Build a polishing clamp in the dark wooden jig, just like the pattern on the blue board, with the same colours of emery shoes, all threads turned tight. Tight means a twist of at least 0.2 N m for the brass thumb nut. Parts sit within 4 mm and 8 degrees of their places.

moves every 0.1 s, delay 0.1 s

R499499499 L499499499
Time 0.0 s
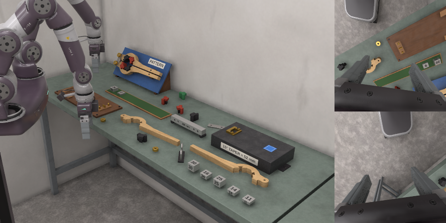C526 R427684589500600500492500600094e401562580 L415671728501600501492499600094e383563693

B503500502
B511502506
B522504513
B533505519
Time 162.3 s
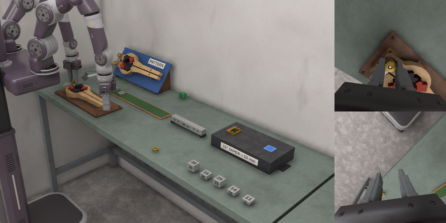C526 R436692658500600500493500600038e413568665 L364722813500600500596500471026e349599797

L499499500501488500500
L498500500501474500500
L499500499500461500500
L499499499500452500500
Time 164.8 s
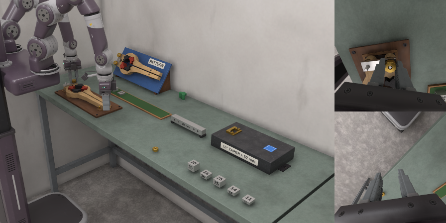C526 R436692658500600500493500600038e413568664 L364722813500600501592500539026e348599796

hold
L499499499500519500500
L499499499500539499500
L499499500499548499500
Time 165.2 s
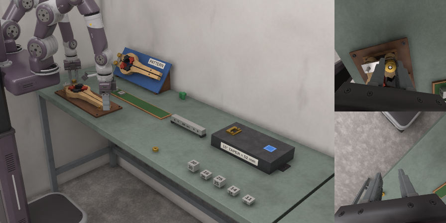C526 R436692658500600500493500600038e413568664 L364722813500600501598500522027e348599796

L499499500499545500500
L499500500500528500500
L499500499500511499500
hold
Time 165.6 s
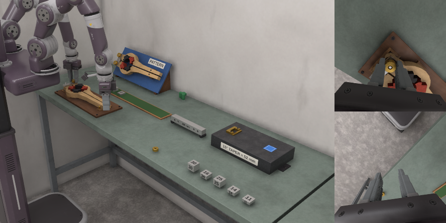C526 R435692658500600500493500600038e413568664 L364722813501600500596500471026e348600797

hold
L499500499500488500511
L499500499500474500500
L499500500500460500500
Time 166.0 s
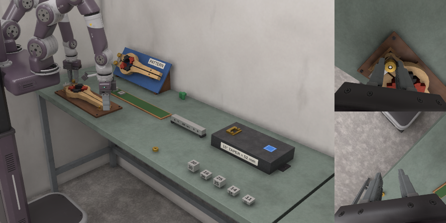C526 R436692658500600500493500600038e413568664 L364722813501600500598499482037e348599797

L499499501501451500500
L499499500501448501500
L499499500500448500500
L499499500500447500500
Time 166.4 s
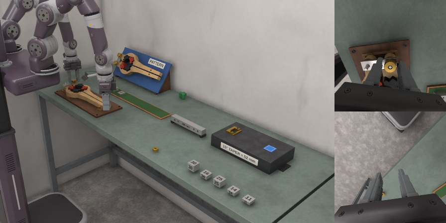C526 R436692658500600500493500600038e413568664 L364722813500600501587499550037e349599796

L499499500500450500500
L499500500500469500500
L499500500500489500500
hold
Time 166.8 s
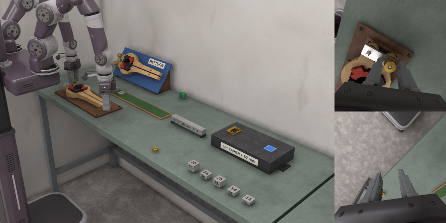C526 R436692658500600500493500600038e413568664 L364722813500600501546499589037e349599796

hold
L498499500500500500463
hold
hold
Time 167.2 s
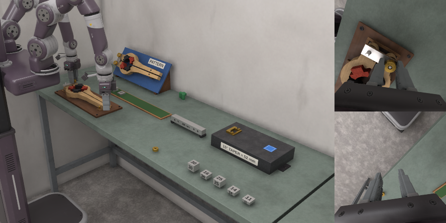C526 R436692658500600500493500600038e413568664 L364722813500600501545499589026e348599796

hold
L499499500500504500500
L499499499500520500500
L500499499500537500500
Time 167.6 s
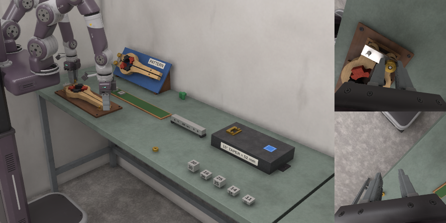C526 R436692658500600500493500600038e413568664 L364722813500600501550499587026e348599796

L499499499500546500500
L499499499500545499500
L499499500499529499500
hold
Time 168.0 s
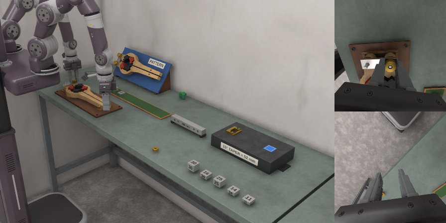C526 R436692658500600500493500600038e413568664 L364722813501600501592499540026e349599797

L499499500500502500500
hold
hold
L499499500500519500500
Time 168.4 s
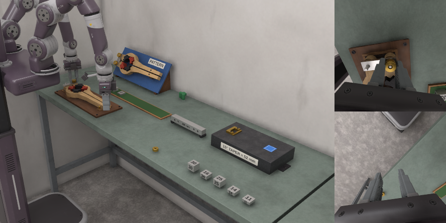C526 R436692658500600500493500600038e413568664 L364722813501600500592499539026e349599797

L499499500500539500500
L499499500500548499500
L499499500500545499500
L499500500500528500500
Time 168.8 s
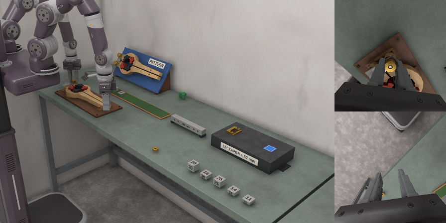C526 R436692658500600500493500600038e413568664 L364722813501600500599499487026e348599797

L499500500500511500500
hold
hold
L499500499500488500511
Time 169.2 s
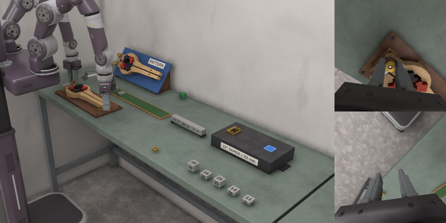C526 R436692658500600500493500600038e413568664 L364722813501600500596500471026e348599797

L499500500500474500500
L499499500500461500500
L499499500501452500500
L499499500501448500500
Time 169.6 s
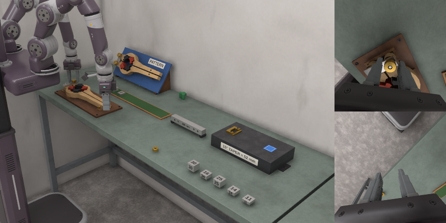C526 R436692658500600500493500600038e413568664 L364722813500600500599500513037e349599797

L499499499500447500500
L499499500500447500500
L499499500500451500500
L498500500500469500500
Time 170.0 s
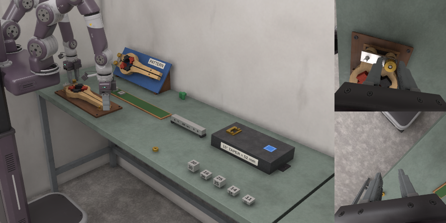C526 R436692658500600500493500600038e413568664 L364722813500600501562499579037e349599796

L498500500500488500500
hold
hold
L499499499500501500463
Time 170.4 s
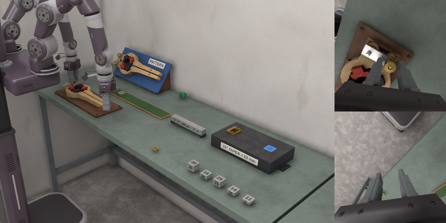C526 R436692658500600500493500600038e413568664 L364722813500600501545499589037e349599796

hold
hold
hold
L499499500500503500500
L499499500500519500500
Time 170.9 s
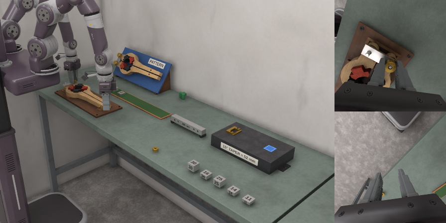C526 R436692658500600500493500600038e413568664 L364722813500600501546499589026e349599796

L499499499500538500500
L499499499500547500500
L499499499499545500500
L499499500499529500500
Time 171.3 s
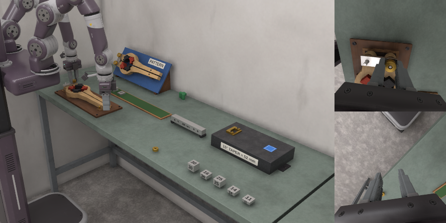C526 R436692658500600500493500600038e413568664 L364722813500600501584499554026e349599796

hold
hold
hold
L499499500500519499500
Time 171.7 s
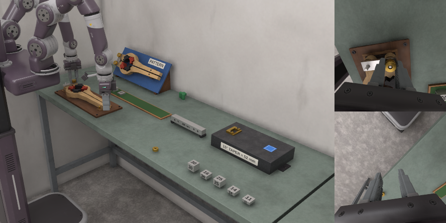C526 R436692658500600500493500600038e413568664 L364722813500600500592500539026e349599797

L499499500500539499500
L499499500500548500500
L499499500500545500500
L499500499500528499500
